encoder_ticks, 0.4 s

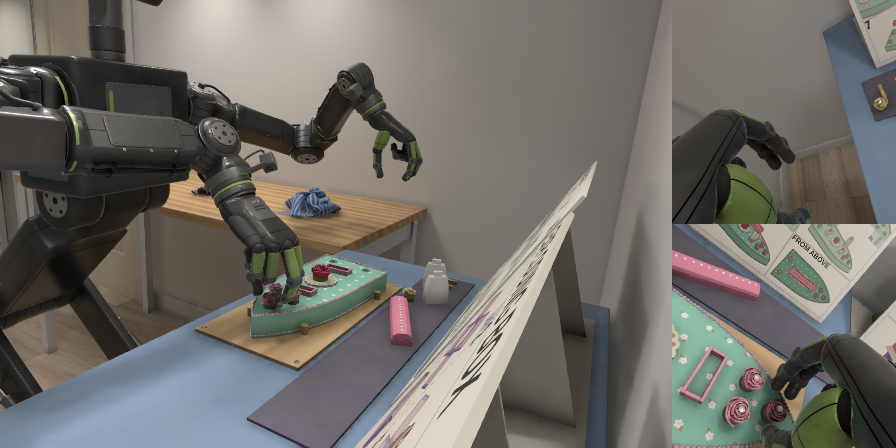R joints 84 45 -92 117 -133 83 -94, 491 -162 845, -1 0 -100, 98 -19 -1, 30, tips 15 24 124, 24 69 125, 6 69 125, -10 40 61, -22 40 55. L joints 62 51 -36 107 50 -100 43, 525 307 968, 0 0 -100, -98 -18 1, 43, tips 15 -17 124, 23 -74 125, 6 -77 125, -10 -40 66, -22 -39 59. Torso joints 329. Base. Camera 809 -707 1104, -37 90 -24, 92 39 6
3003,2563,1005,3381,531,2991,982,30,15,24,124,24,69,125,6,69,125,-10,40,61,-22,40,55,2748,2630,1644,3266,2622,914,2539,43,15,-17,124,23,-74,125,6,-77,125,-10,-40,66,-22,-39,59,329,0,0,2048

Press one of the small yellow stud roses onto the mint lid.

3065,2594,1049,3360,619,3006,903,29,15,25,124,24,69,125,6,69,125,-10,40,64,-21,39,58,2747,2480,1545,3137,2445,936,2656,30,15,-26,124,23,-68,125,6,-69,125,-10,-40,66,-21,-39,59,329,0,0,2048
